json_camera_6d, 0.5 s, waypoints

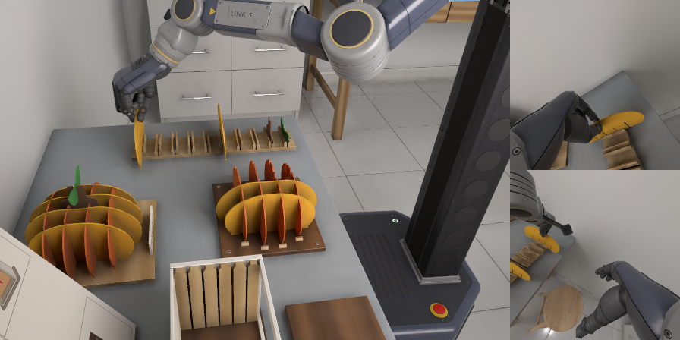R -66 -389 1001, -2 80 60, -100 3 -8, 96, tips 15 -12 123, 21 106 124, 4 106 125, -13 107 122, -28 104 102. L -237 -109 893, -9 81 59, 95 -10 28, 0, tips 15 -41 124, 16 -54 125, 6 -44 71, -10 -40 63, -21 -39 57. Base. Camera 539, 3 -80 -60
{"right": {"position": [-0.066, -0.389, 1.001], "rotation": [0.085, 0.598, -0.797, -0.996, 0.032, -0.082], "gripper": 0.096, "thumb": [0.015, -0.012, 0.123], "index": [0.021, 0.106, 0.124], "middle": [0.004, 0.106, 0.125], "ring": [-0.013, 0.107, 0.122], "little": [-0.028, 0.104, 0.102]}, "left": {"position": [-0.237, -0.109, 0.893], "rotation": [-0.287, -0.583, 0.760, 0.954, -0.101, 0.283], "gripper": 0.000, "thumb": [0.015, -0.041, 0.124], "index": [0.016, -0.054, 0.125], "middle": [0.006, -0.044, 0.071], "ring": [-0.010, -0.040, 0.063], "little": [-0.021, -0.039, 0.057]}, "base": [0.000, 0.000, 0.000]}

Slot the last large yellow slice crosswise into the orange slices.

{"right": {"position": [-0.066, -0.389, 1.000], "rotation": [0.085, 0.598, -0.797, -0.996, 0.032, -0.082], "gripper": 0.096, "thumb": [0.015, -0.012, 0.123], "index": [0.021, 0.106, 0.124], "middle": [0.004, 0.106, 0.125], "ring": [-0.013, 0.107, 0.122], "little": [-0.028, 0.104, 0.102]}, "left": {"position": [-0.236, -0.124, 0.882], "rotation": [-0.287, -0.583, 0.760, 0.954, -0.100, 0.283], "gripper": 0.000, "thumb": [0.015, -0.050, 0.122], "index": [0.017, -0.048, 0.123], "middle": [0.006, -0.044, 0.066], "ring": [-0.010, -0.040, 0.059], "little": [-0.021, -0.040, 0.053]}, "base": [0.000, 0.000, 0.000]}
